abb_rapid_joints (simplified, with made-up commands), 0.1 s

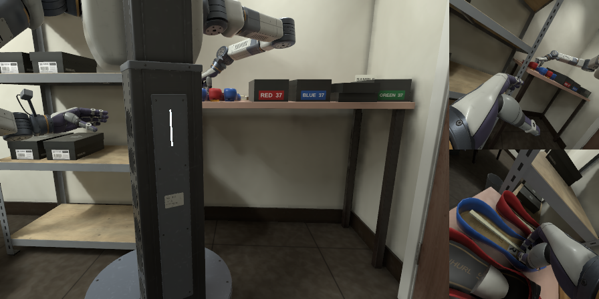R joints 72 85 -82 105 112 -49 -49, 477 -376 845, 6 0 -100, 55 83 3, 0, tips 15 38 124, 16 55 125, 6 45 63, -10 43 55, -22 42 50. L joints -37 37 -4 115 131 -57 -46, 238 123 764, -30 -93 -23, -87 36 -34, 96, tips 15 12 123, 21 -106 124, 4 -106 125, -13 -107 122, -28 -104 102. Torso joints 602. Base. Camera -727 171 854, 85 -47 -21, -49 -87 0
T_ROB_R: MoveAbsJ [71.5,85.2,-81.6,105.2,112.2,-49.4,-48.6], v10, fine, tool0;
T_ROB_R: g_MoveTo 0.0;
T_ROB_R: Set_thumb [14.6,37.8,123.8];
T_ROB_R: Set_index [16.2,55.0,125.4];
T_ROB_R: Set_middle [6.3,44.9,62.9];
T_ROB_R: Set_ring [-9.7,43.5,55.5];
T_ROB_R: Set_little [-22.1,42.2,50.5];
T_ROB_L: MoveAbsJ [-36.9,37.4,-3.8,115.4,130.8,-56.8,-45.8], v10, fine, tool0;
T_ROB_L: g_MoveTo 96.0;
T_ROB_L: Set_thumb [15.0,12.0,123.1];
T_ROB_L: Set_index [21.1,-105.7,124.2];
T_ROB_L: Set_middle [4.0,-106.2,125.3];
T_ROB_L: Set_ring [-12.5,-106.9,121.5];
T_ROB_L: Set_little [-28.1,-104.4,102.2];
Set_torso [601.8];
Set_base [0.0,0.0,0.0];

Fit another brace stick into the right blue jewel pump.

T_ROB_R: MoveAbsJ [70.0,89.2,-82.7,114.1,97.5,-38.6,-40.2], v400, fine, tool0;
T_ROB_R: Set_thumb [15.2,47.1,121.1];
T_ROB_R: Set_index [17.4,45.9,122.3];
T_ROB_R: Set_middle [6.3,44.9,62.8];
T_ROB_R: Set_ring [-9.8,43.7,55.4];
T_ROB_R: Set_little [-21.8,42.2,50.4];
